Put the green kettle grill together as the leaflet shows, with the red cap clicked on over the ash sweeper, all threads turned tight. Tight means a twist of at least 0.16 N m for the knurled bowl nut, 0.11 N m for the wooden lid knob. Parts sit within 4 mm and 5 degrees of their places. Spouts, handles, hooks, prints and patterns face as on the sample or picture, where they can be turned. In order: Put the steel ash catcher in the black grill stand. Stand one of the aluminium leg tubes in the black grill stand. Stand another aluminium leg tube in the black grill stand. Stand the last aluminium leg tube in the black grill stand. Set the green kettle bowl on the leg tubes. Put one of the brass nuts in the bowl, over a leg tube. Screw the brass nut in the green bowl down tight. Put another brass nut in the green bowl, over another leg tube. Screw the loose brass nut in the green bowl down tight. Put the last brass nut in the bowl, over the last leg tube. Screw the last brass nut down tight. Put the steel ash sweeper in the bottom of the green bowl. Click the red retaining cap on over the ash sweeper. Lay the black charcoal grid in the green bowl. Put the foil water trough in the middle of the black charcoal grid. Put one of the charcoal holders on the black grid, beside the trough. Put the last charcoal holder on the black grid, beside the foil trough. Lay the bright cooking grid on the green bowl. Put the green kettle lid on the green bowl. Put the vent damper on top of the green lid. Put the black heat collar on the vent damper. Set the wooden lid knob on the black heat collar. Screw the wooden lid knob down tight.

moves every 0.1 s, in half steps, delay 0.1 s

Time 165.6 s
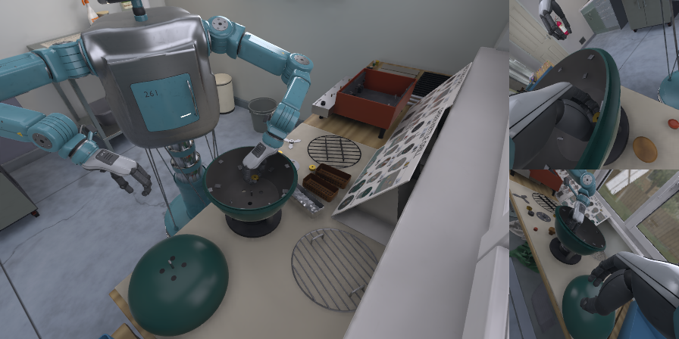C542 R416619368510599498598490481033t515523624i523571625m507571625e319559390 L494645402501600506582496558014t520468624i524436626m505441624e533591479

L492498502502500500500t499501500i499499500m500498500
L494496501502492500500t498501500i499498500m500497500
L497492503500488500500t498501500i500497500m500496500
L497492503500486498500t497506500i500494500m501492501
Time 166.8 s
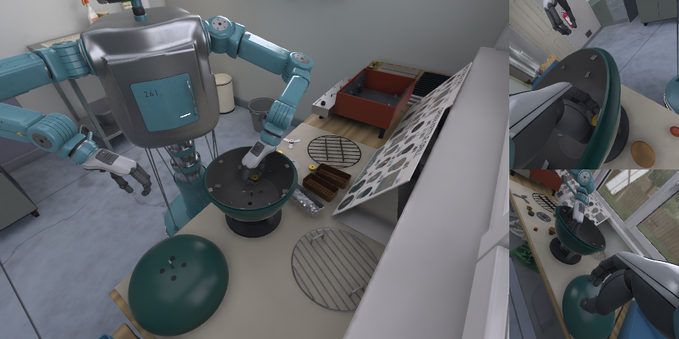C542 R416619369510599498598490481033t515523624i523571625m507571625e319559390 L493645402502600506575495566020t515471624i524438625m506433625e534591481

L500500500500502500500t502476491i498513495m500510496
L500500498500526502500t501480493i498513496m500509497
L501502496503558503500
L501502496501578506500t501478492
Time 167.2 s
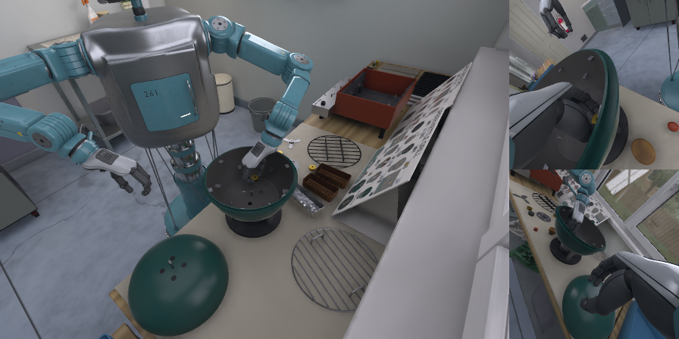C542 R416619369510599498598490481033t515523624i523571625m507571625e319559390 L494645402501600507586495550016t518469624i524438625m506437624e532591477

L500502498501582506500t499475490i497515494m499509497e473498434
L500502500501558504500t496472488i497518493m499509496
L500502502500526500500t493471487
L500500502i497519493
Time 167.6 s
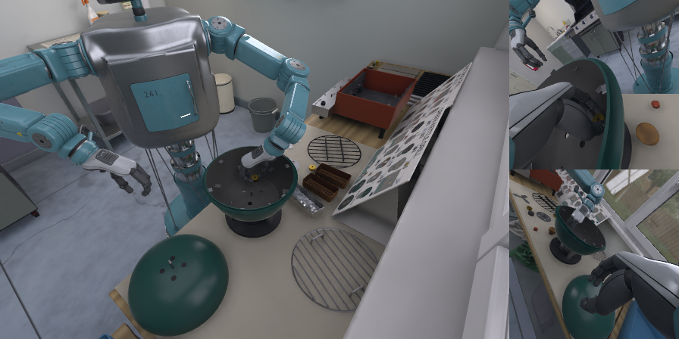C542 R416619369510599498598490481033t515523624i523571625m507571625e319559389 L494645402501600506599498513014t524467623i525438625m505439623e528591468

Lt490472488
hold
L500500500502500500500t496484494i498511496m501505498
L500500500502494500500t499497499i500502499m500501499
L500500498500492500500t500501500i500499500m500499500
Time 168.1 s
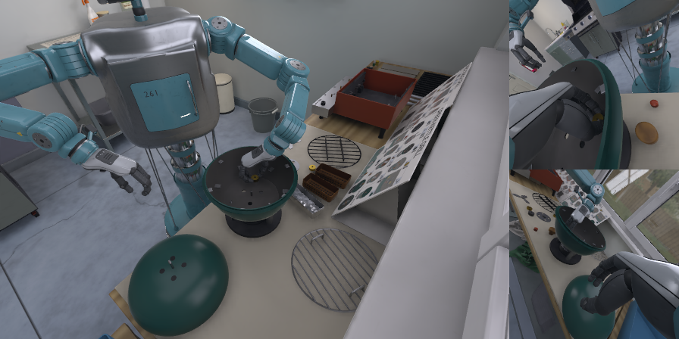C542 R416619369510599498598490481033t515523624i523571625m507571625e319559390 L494645402501600506599498513014t524467623i524437625m504439623e528591468

L500500500500494500500t500501500i500499500m500498500
Lt500501500i500499500m500498500
Lt500502500i500498500m500497500
Lt497506500i500494500m500493501
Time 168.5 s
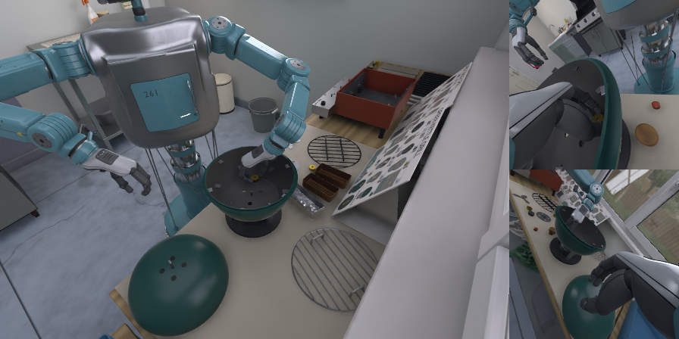C542 R416619369510599498598490481033t515523624i523571625m507571625e319559390 L494645402501600507598498517018t524469623i525435626m504437623e529591469

Lt493508501i499494500m501493502
Lt493506501i499496500m502496502
L500498500t494503501m502499501
L500492500
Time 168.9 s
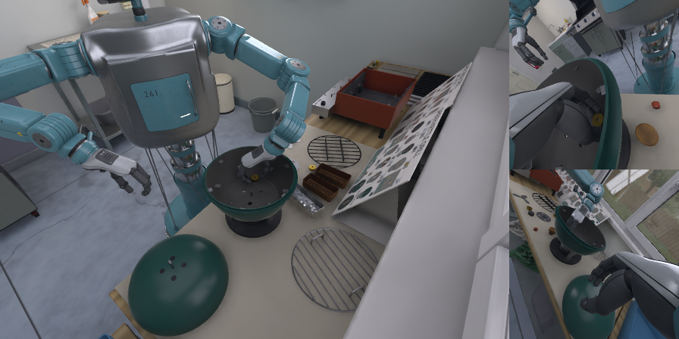C542 R416619369510599498598490481033t515523624i523571625m507571625e319559390 L494645402501600507598498517032t518476624i524429626m505430625e529591469

L500484500t498501500m501499500
L500464502500502498500t499503500i500498500m500497500
L501442506500504498500
L504420516500508500500
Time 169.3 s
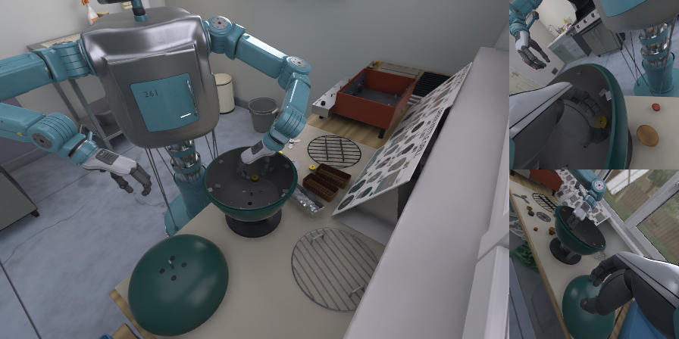C542 R416619369510599498598490481033t515523624i523571625m507571625e319559390 L494638403502600506599497516036t516479625i524428626m506428625e530588469

L506406527500512502500m500499500
L512408542498516500500
L518422560498520500500
L526452576498522500500e527472555
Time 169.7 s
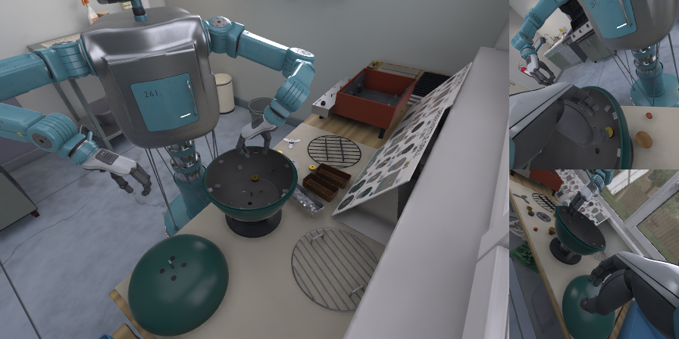C542 R416619369510599498598490481033t515523624i523571625m507571625e319559390 L496620411502600504600498505038t515480625i524427626m506427625e534581474

L533482589498524502500e526478570
L536516594498524502500
L537540592498524502500
L536560586500524502500
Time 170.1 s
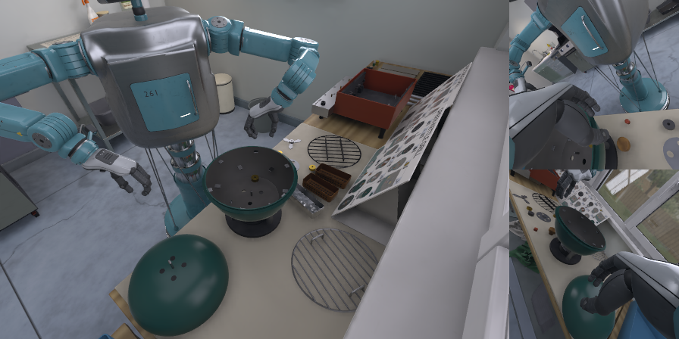C542 R416619369510599498598490481033t515523624i523571625m507571625e319559390 L502620428502600502599498490038t515480625i524427626m506427625e539579486

L535570582500524502500
L534574576498522500500
L533574574498520500500
L532574569500518500500
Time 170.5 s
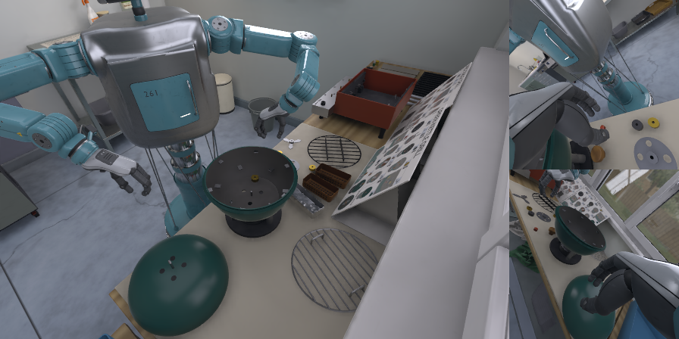C542 R416619369510599498598490481033t515523624i523571625m507571625e319559390 L511636446501600500596499472038t515480625i524427626m506427625e540578504

L529572565500516500500
L525566556498512500500
L521558547498510500500
L516544533500508500500
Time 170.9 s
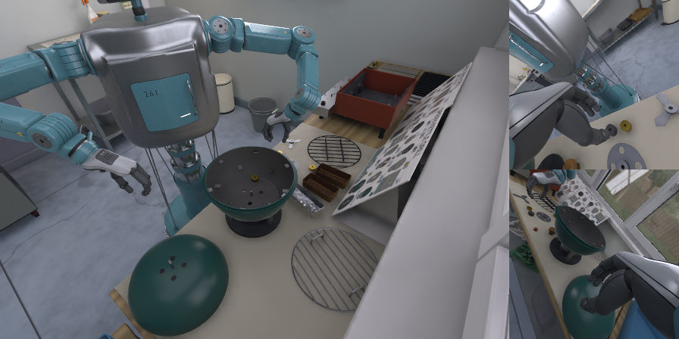C542 R416619369510599498598490481033t515523624i523571625m507571625e319559390 L516649457500600500593500464038t515480625i524427626m506427625e540578510

L511532522500506500500
L505518511
hold
hold
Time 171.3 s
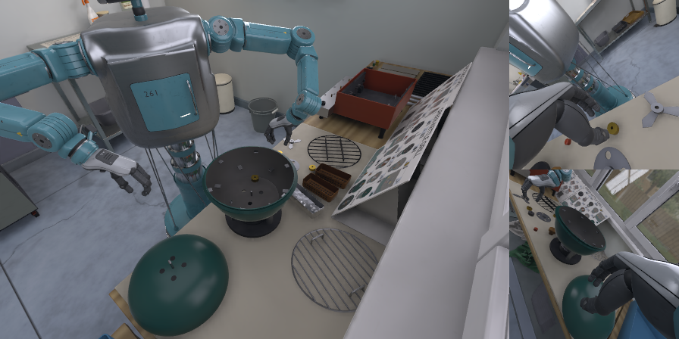C542 R416619369510599498598490481033t515523624i523571625m507571625e319559390 L517655461500600499592500461038t515480625i524427626m506427625e539578512

L500500500
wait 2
L502510500
L502522498
L502538498502500500500
L500550498
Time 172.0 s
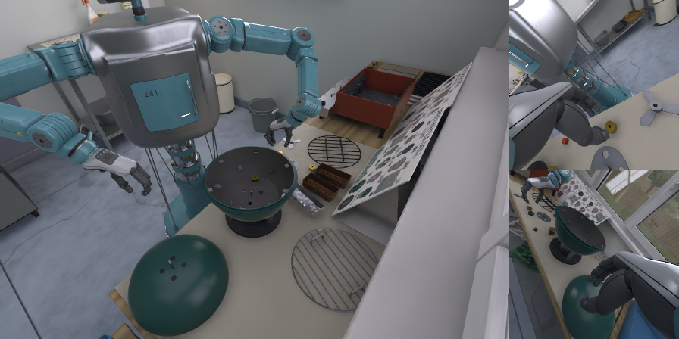C542 R416619369510599498598490481033t515523624i523571625m507571625e319559390 L518659461500600500592500461038t515480625i524427626m506427625e539581511

L500550500
L500544500
L500528500
L500516500
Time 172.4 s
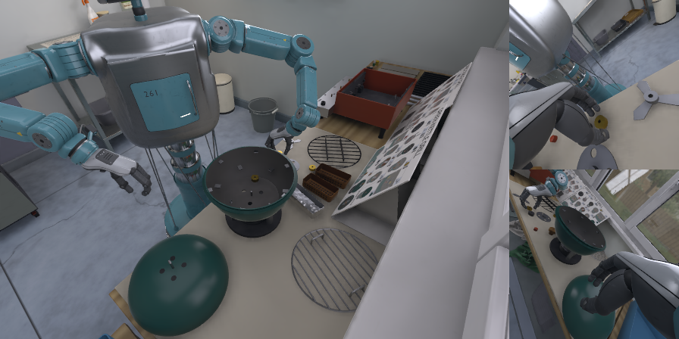C542 R416619369510599498598490481033t515523624i523571625m507571625e319559390 L518668461500600500592500461038t515480625i524427626m506427625e538585508

hold
hold
hold
Lt500494500i500506500m500505500
hold
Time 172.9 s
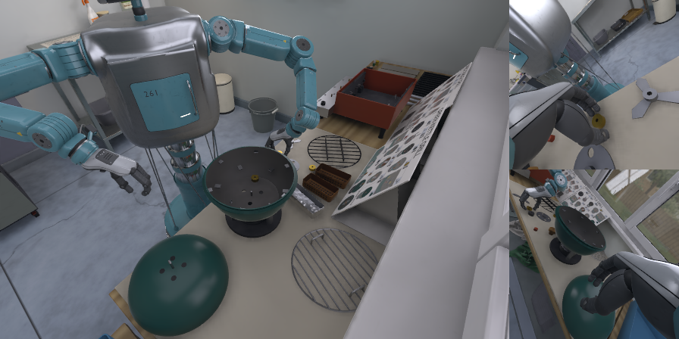C542 R416619369510599498598490481033t515523624i523571625m507571625e319559390 L518669461500600500592500461037t515480625i524427626m506427625e538586508

Lt500494500i500506500m500505500
Lt500495500i500506500m500505500
Lt500495500i500506500m500505500
Lt500495500i500506500m500505500
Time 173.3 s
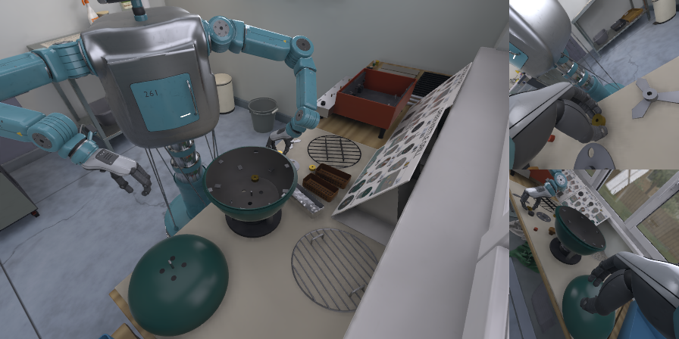C542 R416619369510599498598490481033t515523624i523571625m507571625e319559390 L518669461501600500592500461022t516472625i524436626m506435625e538586508

Lt499500500i500501500m500505500
Li500501499m500503500
Lt501491497i499506498m500503498
Lt502482495i499509497m500505497
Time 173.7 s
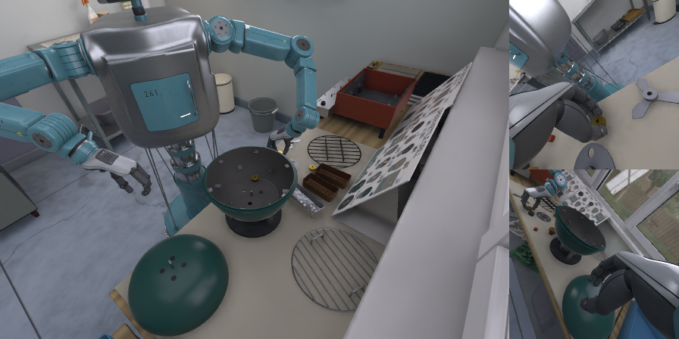C542 R416619369510599498598490481033t515523624i523571625m507571625e319559390 L518668461501600500592500461020t515473625i524437626m506437626e538585508

hold
Lt501485496
Li498509498m500506498
Lt501485496
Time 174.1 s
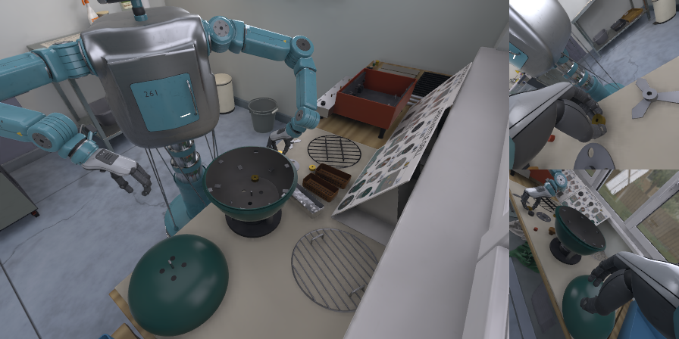C542 R416619369510599498598490481033t515523624i523571625m507571625e319559390 L518669461501600500592500461017t515470624i525438626m506437625e538586508

hold
Lt502484495i498509497
Lm500507497
Lt502483495i498510497
